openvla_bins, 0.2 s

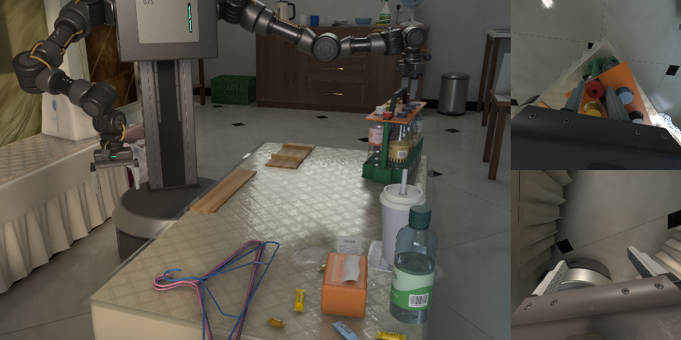R -427 53 1474, 1 94 34, -96 11 -26, 110. L 570 -281 1775, 1 94 34, 31 32 -89, 39. Base. Camera 584, -1 -94 -34

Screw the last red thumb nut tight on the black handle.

128 128 128 128 128 128 255 129 129 128 128 115 123 92 128 128 128
